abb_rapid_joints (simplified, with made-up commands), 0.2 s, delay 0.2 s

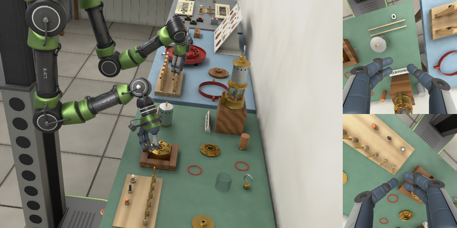R joints -13 -11 126 -34 -93 -127, 414 -204 1013, 0 0 -100, -67 75 0, 9, tips 0 -12 143, 12 14 145, -12 14 145. L joints 1 9 122 -39 -109 -131, 484 292 1107, 0 0 -100, 34 94 0, 28, tips 0 23 145, 12 -22 146, -12 -22 146. Torso joints 759. Base. Camera 532 -1344 1901, -3 84 -54, 99 9 8
T_ROB_R: MoveAbsJ [-13.5,-10.7,126.0,-34.3,-92.8,-127.0], v10, fine, tool0;
T_ROB_R: g_MoveTo 8.9;
T_ROB_R: Set_thumb [0.0,-12.1,142.8];
T_ROB_R: Set_index [11.5,13.9,145.1];
T_ROB_R: Set_middle [-11.5,13.9,145.1];
T_ROB_L: MoveAbsJ [0.7,8.6,122.2,-39.4,-109.1,-131.3], v10, fine, tool0;
T_ROB_L: g_MoveTo 28.0;
T_ROB_L: Set_thumb [0.0,22.9,145.3];
T_ROB_L: Set_index [11.5,-22.2,146.4];
T_ROB_L: Set_middle [-11.5,-22.2,146.4];
Set_torso [758.9];
Set_base [0.0,0.0,0.0];

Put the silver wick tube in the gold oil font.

T_ROB_R: MoveAbsJ [-12.3,-15.5,124.8,-34.8,-88.8,-122.6], v100, fine, tool0;
T_ROB_R: g_MoveTo 21.2;
T_ROB_R: Set_thumb [0.0,-19.6,145.1];
T_ROB_R: Set_index [11.5,18.4,146.5];
T_ROB_R: Set_middle [-11.5,18.4,146.5];
T_ROB_L: g_MoveTo 29.4;
T_ROB_L: Set_thumb [0.0,23.4,145.3];
T_ROB_L: Set_index [11.5,-22.8,146.2];
T_ROB_L: Set_middle [-11.5,-22.8,146.2];
